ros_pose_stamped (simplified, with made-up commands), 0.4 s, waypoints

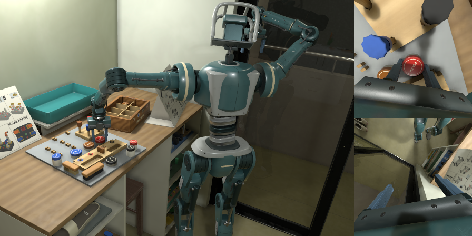R 319 -267 472, 0 0 -100, 0 100 0, 110. L 178 593 35, 0 0 -100, 1 -100 0, 52. Base. Camera -1299 623 869, 87 -26 -43, -25 -97 7
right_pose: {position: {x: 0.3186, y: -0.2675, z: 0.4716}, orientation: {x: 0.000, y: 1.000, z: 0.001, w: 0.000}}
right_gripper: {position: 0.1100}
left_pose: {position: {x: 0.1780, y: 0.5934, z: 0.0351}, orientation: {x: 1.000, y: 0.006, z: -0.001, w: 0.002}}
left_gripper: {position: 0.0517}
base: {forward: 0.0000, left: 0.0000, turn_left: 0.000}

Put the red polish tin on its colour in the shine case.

left_pose: {position: {x: 0.1878, y: 0.5869, z: 0.0726}, orientation: {x: 1.000, y: 0.006, z: -0.002, w: 0.002}}
left_gripper: {position: 0.0417}
base: {forward: 0.0001, left: 0.0000, turn_left: 0.000}
